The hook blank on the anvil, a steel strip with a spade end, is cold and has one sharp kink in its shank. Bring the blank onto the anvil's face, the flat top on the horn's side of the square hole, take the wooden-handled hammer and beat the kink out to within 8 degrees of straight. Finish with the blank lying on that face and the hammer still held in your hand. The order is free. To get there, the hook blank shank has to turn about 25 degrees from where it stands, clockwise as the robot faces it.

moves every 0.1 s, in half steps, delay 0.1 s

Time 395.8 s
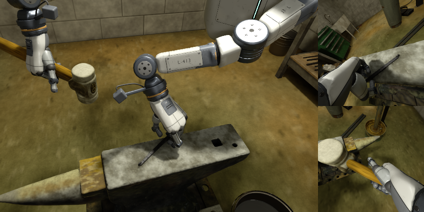C545 R438608380548584526458548423000t563597578i521532576m505530563r489529557l473533562e465558440 L511635348498600499428500569012t517472607i518434607m506457574r490460566l478461560e559571377

L502498499500502500500
L502500499497508503500
L502502499496514508500
L503504501
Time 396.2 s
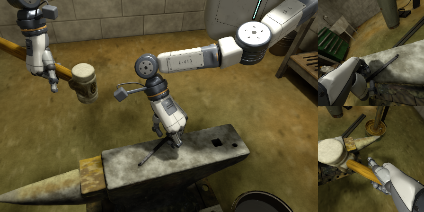C545 R438608380548584526458548423000t563597578i521532576m505530563r489529557l473533562e465558440 L511635348496600498432499573012t517472607i518434607m506457574r490460566l478461560e562572374

L503504501
L501504502
L500506500
L500506500
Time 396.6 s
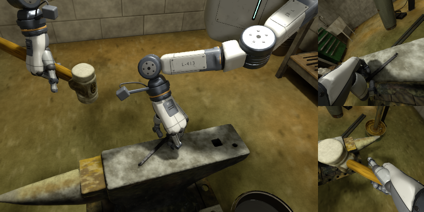C545 R438608380548584526458548423000t563597578i521532576m505530563r489529557l473533562e465558440 L511636348495600497433499574012t517472607i518435607m506457574r490460566l478461560e563573374

R500490500 L501498502
Li499499502
hold
hold
